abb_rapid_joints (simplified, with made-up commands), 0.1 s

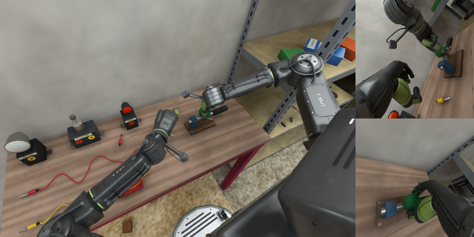R joints 106 34 -114 110 66 -90 122, 498 -182 100, 0 1 -100, 71 -70 0, 48, tips 15 15 125, 24 78 125, 6 78 125, -10 43 56, -22 42 51. L joints 67 43 -78 121 19 -40 40, 501 4 141, 56 -26 -79, -42 73 -54, 16, tips 17 -26 106, 17 -68 108, 6 -44 74, -10 -40 66, -22 -39 59. Torso joints 358. Base. Camera 108 217 737, 51 -33 -79, -51 -86 2
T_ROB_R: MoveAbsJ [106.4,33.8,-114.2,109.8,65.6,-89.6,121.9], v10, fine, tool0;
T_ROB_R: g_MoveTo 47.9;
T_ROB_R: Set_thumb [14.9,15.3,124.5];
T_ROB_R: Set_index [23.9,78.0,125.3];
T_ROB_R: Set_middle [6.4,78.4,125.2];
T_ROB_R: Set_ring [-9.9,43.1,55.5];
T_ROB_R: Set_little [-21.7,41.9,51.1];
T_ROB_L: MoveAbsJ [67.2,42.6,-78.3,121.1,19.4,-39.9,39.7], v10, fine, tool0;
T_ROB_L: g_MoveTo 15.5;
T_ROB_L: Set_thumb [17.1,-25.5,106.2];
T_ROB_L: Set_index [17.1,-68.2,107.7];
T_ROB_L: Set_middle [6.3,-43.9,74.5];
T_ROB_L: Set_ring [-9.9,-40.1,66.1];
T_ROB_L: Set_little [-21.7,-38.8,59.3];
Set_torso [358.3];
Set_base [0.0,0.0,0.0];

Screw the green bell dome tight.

T_ROB_R: MoveAbsJ [104.5,25.5,-113.2,97.3,78.5,-101.2,141.8], v500, fine, tool0;
T_ROB_R: g_MoveTo 32.9;
T_ROB_R: Set_thumb [16.9,38.1,120.3];
T_ROB_R: Set_index [22.3,66.8,123.7];
T_ROB_R: Set_middle [6.4,70.1,123.3];
T_ROB_R: Set_ring [-10.2,42.6,55.6];
T_ROB_R: Set_little [-21.1,41.3,51.4];
T_ROB_L: MoveAbsJ [67.2,42.5,-78.3,121.0,19.5,-39.9,39.7], v10, fine, tool0;
T_ROB_L: g_MoveTo 15.9;
T_ROB_L: Set_thumb [16.9,-25.9,106.0];
T_ROB_L: Set_index [17.1,-68.4,107.8];
T_ROB_L: Set_middle [6.3,-43.9,74.9];
T_ROB_L: Set_ring [-9.9,-40.4,66.1];
T_ROB_L: Set_little [-21.5,-38.8,59.3];
Set_base [-0.1,0.0,0.0];
